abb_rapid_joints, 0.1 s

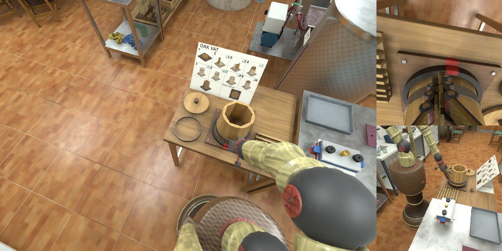R joints -26 -26 91 91 73 -1 -72, 428 187 864, 38 16 -91, -40 92 0, 0. Torso joints 289. Base. Camera 21 224 1760, 38 23 -90, 53 -85 0
MoveAbsJ [-25.5,-26.3,91.4,90.9,73.5,-0.9,-71.9], vmax, fine, tool0;
g_MoveTo 0.0;
Set_torso [289.2];
Set_base [0.0,0.0,0.0];

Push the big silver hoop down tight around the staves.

MoveAbsJ [-25.7,-23.4,87.5,93.1,73.5,-1.0,-71.7], vmax, fine, tool0;
Set_base [0.1,0.0,0.0];
